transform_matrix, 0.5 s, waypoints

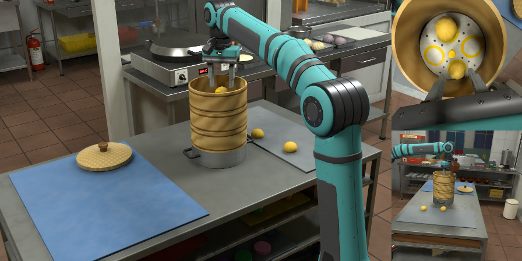R 693 -125 242, 0 0 -100, 81 59 0, 54. Base. Camera -434 774 736, 75 -52 -42, -59 -81 -4
matrix: -0.592 0.806 -0.002 0.693 0.806 0.592 0.003 -0.125 0.004 0.000 -1.000 0.242; gripper: 0.054
base: 0.000 0.000 0.000

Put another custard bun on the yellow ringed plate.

matrix: -0.694 0.720 -0.001 0.686 0.720 0.694 0.001 -0.185 0.001 0.000 -1.000 0.303; gripper: 0.059
